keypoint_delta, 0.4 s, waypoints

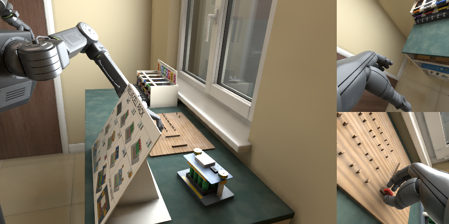R -38 471 898, 10 95 -31, 95 0 31, 17, tips 13 24 104, 20 54 105, 5 54 106, -8 34 56, -18 33 50. L -677 152 1160, 0 100 0, -28 0 -96, 81, tips 13 10 103, 18 -89 104, 3 -90 105, -11 -90 102, -24 -88 86. Base. Camera 500, 2 38 93, 100 -6 0

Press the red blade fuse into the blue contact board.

R500500500512500504489500497t500506500i500493500m500493500r500500500l500500500 L500500500 B500500500
